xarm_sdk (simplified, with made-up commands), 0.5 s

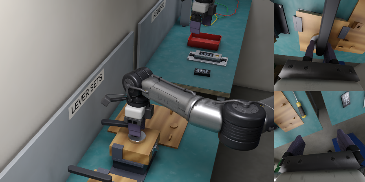R 516 38 313, 0 0 -100, 0 -100 0, 94. L 480 549 141, 0 0 -100, 25 -97 0, 30. Camera -11 1336 861, 45 -72 -53, -84 -55 3
right.set_servo_cartesian([516.5, 38.0, 313.2, -180.0, 0.0, 0.0])
right.set_gripper_position(850)
left.set_servo_cartesian([479.9, 548.6, 140.9, -180.0, 0.0, 14.4])
left.set_gripper_position(269)

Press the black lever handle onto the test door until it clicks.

right.set_servo_cartesian([516.3, 37.9, 313.0, -180.0, 0.0, 0.0])
left.set_servo_cartesian([482.9, 549.3, 165.3, -179.9, 0.0, 14.4])
